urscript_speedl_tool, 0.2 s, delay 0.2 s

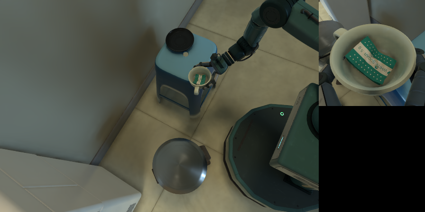R 75 836 420, -82 42 -39, -40 8 91, 80, tips 0 -46 123, 10 50 124, -10 47 124. Camera 1357, -11 93 34, 99 12 0

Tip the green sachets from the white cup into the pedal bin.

speedl(in_tool([-0.085, -0.206, 0.088, 0.57, -0.18, -0.05]), a=5)
rq_move(98)
set_thumb([0.000, 0.000, 0.000])
set_index([0.000, 0.000, 0.000])
set_middle([0.000, 0.000, 0.000])
